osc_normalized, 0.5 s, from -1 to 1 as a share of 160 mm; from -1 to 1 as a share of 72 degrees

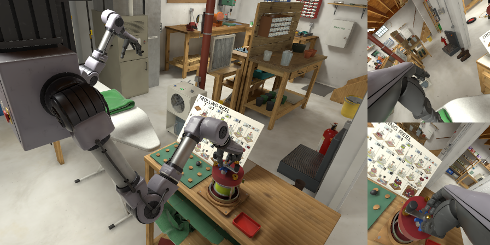R 512 -368 196, 1 -1 -100, 99 -11 1, 25, tips 15 27 124, 22 66 125, 5 67 125, -11 40 64, -27 38 57. L 593 425 416, 0 0 -100, -100 0 0, 96, tips 15 12 123, 26 -105 124, 5 -106 125, -16 -106 122, -40 -102 103. Base. Camera -146 -771 805, 61 61 -51, 73 -68 7

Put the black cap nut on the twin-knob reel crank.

[0.007, 0.005, 0.200, 0.002, -0.002, -0.007, 0.40, 0.000, -0.016, 0.000, -0.002, 0.018, 0.000, 0.000, 0.011, 0.003, 0.001, -0.004, 0.009, 0.001, -0.003, 0.009, 0.000, 0.000, 0.000, 0.000, 0.000, 0.000, -1.00, 0.000, 0.000, 0.000, 0.000, 0.000, 0.000, 0.000, 0.000, 0.000, 0.000, 0.000, 0.000, 0.000, 0.000, 0.000, 0.000, 0.000, 0.000]
